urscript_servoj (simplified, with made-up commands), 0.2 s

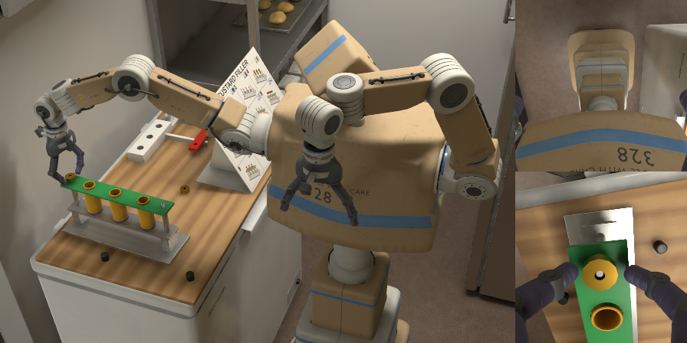R joints -11 123 -71 60 -9 62 -75, 101 -791 198, 0 0 -100, -98 22 0, 38, tips 0 -27 146, 0 27 146. L joints 167 -13 -126 77 -28 83 -63, 284 -10 434, 0 0 -100, 0 -100 0, 126, tips 0 75 146, 0 -74 147. Torso joints 542. Base. Camera 1290 297 1390, -72 -31 -63, -36 93 -5
right: servoj([-0.1976, 2.1433, -1.2444, 1.0414, -0.1488, 1.0822, -1.3082])
right: rq_move(178)
right: set_thumb([0.000, -0.027, 0.146])
right: set_index([0.000, 0.027, 0.146])
left: servoj([2.9159, -0.2353, -2.2001, 1.3487, -0.4915, 1.4507, -1.0989])
left: rq_move(0)
left: set_thumb([0.000, 0.075, 0.146])
left: set_index([0.000, -0.074, 0.147])
set_torso([0.542])
set_base([0.000, 0.000, 0.0000])

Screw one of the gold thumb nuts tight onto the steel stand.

right: servoj([-0.2361, 2.1441, -1.3232, 1.0303, 0.0909, 1.0949, -1.6657])
right: rq_move(177)
right: set_index([0.000, 0.027, 0.147])
set_base([0.000, 0.000, 0.0001])
